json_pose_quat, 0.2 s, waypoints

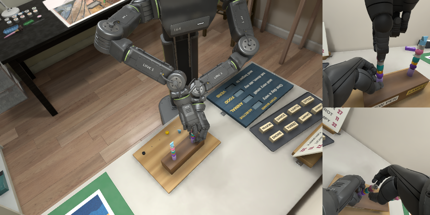R 607 -147 165, -2 -1 -100, 99 15 -2, 23, tips 12 22 104, 20 57 105, 6 57 105, -8 34 54, -18 33 49. L 607 -145 81, 36 -57 -74, -88 -48 -5, 10, tips 14 -27 104, 19 -51 105, 4 -49 103, -9 -36 47, -18 -35 43. Base. Camera 1081 -287 906, -64 5 -77, 23 97 -13
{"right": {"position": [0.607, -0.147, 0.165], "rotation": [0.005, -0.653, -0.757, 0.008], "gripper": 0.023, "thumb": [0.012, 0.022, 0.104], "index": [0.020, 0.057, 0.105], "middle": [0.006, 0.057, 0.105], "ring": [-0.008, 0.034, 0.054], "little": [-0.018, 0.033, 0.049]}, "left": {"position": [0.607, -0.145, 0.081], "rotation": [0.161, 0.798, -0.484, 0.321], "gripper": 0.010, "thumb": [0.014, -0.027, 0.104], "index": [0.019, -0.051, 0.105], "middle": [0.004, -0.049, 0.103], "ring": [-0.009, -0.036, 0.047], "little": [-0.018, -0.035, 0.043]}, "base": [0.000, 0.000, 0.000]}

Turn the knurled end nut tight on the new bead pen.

{"right": {"position": [0.609, -0.148, 0.166], "rotation": [0.003, -0.454, -0.891, 0.001], "middle": [0.005, 0.056, 0.105], "ring": [-0.008, 0.034, 0.055], "little": [-0.017, 0.033, 0.050]}, "left": {"position": [0.608, -0.145, 0.081], "rotation": [0.161, 0.798, -0.484, 0.322], "gripper": 0.000, "thumb": [0.017, -0.052, 0.094], "index": [0.018, -0.037, 0.099], "middle": [0.004, -0.039, 0.099]}}
